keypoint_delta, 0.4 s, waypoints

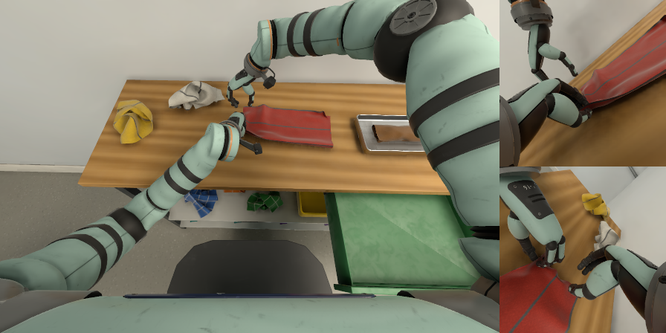R -21 443 457, 14 99 -2, -98 15 15, 29, tips 12 19 104, 18 61 105, 3 60 105. L -22 487 382, 15 95 27, -2 27 -96, 2, tips 14 -36 101, 18 -49 104, 4 -52 104. Base. Head 0 55. Camera 1355, 0 88 47, 100 0 0

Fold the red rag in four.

R500500500504499499495501501t500500500i500500500m500500500 L500489481499487546499483535t500498499i500504499m500502500
